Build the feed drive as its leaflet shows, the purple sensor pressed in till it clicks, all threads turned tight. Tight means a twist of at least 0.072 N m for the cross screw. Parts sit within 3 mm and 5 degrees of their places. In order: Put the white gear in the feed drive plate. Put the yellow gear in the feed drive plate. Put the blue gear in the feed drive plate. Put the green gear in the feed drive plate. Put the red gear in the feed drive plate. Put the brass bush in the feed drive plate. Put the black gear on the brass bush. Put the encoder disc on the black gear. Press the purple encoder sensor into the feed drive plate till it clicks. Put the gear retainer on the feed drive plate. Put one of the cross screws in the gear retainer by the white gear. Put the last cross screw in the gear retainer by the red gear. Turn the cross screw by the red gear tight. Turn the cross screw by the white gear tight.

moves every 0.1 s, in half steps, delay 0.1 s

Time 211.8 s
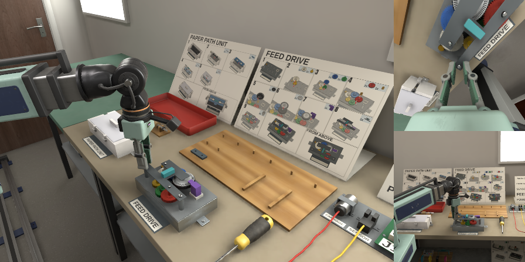C530 R457603394500600500478500403016e432548393

R502510501500500500492
R502510501500500500492
R503510499500500500491
hold
R502510501500508500500
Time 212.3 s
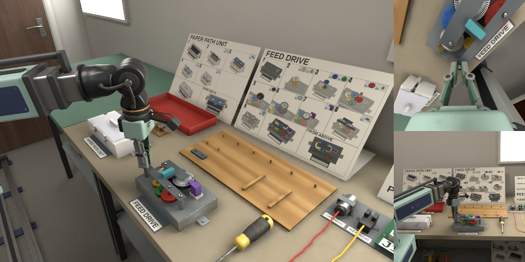C530 R457603394500600500478500402008e432548393

R502508501500546500500
R502508501500590500500
R502508501500624500500
R502508501500638500500
R502508501500642500500
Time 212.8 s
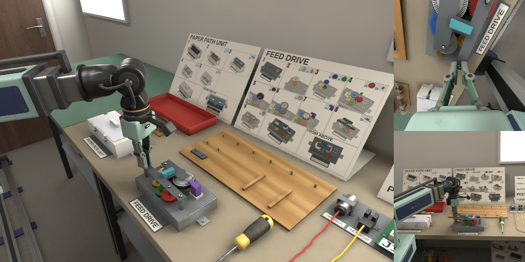C530 R457603394500600500443500418008e432548393

R502510501500642500500
R502510501500642500500
R502510501500642500500
R502510501500642500500
R502508501500644500500
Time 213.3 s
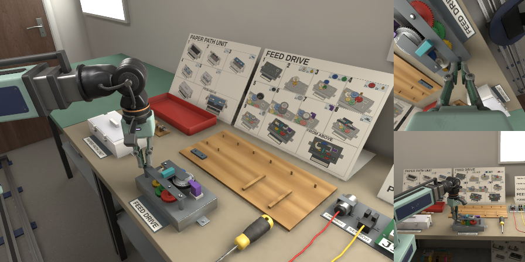C530 R457603394500600500400500505008e432548393

R502508501500644500500
R502508501500644500500
R502508501500642500500
R502510501500642500500
R502508501500642500500
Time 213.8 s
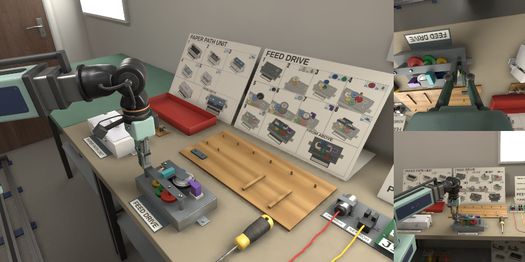C530 R457603394500600500452500588008e432548393

R502508501500642500500
R502508501500642500500
R502508501500642500500
R502508501500644500500
R502508501500644500500
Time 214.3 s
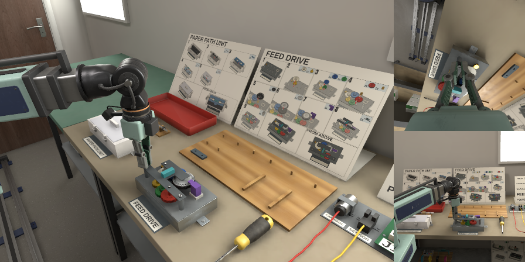C530 R457603394500600500548500587008e432548393

R502508501500644500500
R502508501500642500500
R502510501500642500500
R502510501501642498500
R503510499500644500500
